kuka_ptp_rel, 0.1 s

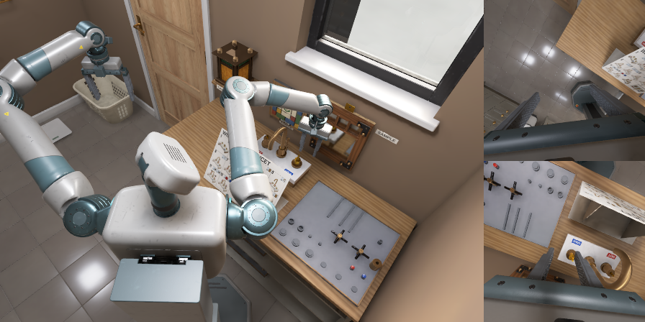R joints 108 -14 108 104 76 73 -58, 542 -488 289, 1 0 -100, 47 88 0, 53. L joints 129 45 -112 89 -63 98 -139, 605 323 514, 0 0 -100, 0 -100 0, 128. Torso joints 822. Base. Camera -328 -185 1279, 63 -1 -78, 2 -100 2

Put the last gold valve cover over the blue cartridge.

R: PTP_REL {A1 -1.03, A2 1.31, A3 -0.67, A4 1.31, A5 1.01, A6 -0.05, A7 6.39}
